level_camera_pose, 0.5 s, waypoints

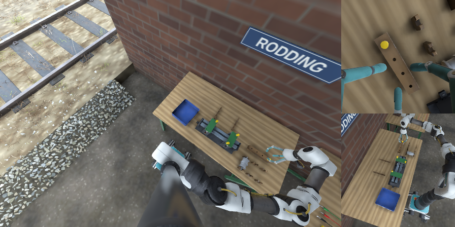R 805 993 22, -5 100 1, -99 -5 13, 51, tips 0 -32 200, 28 16 200, -27 16 200. Base. Camera 1119, -1 93 36, 100 1 0
R701748255495600501401495513051t500500500i500500500m500500500 B500500500

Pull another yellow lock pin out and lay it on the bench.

R658735286494600501401494513051
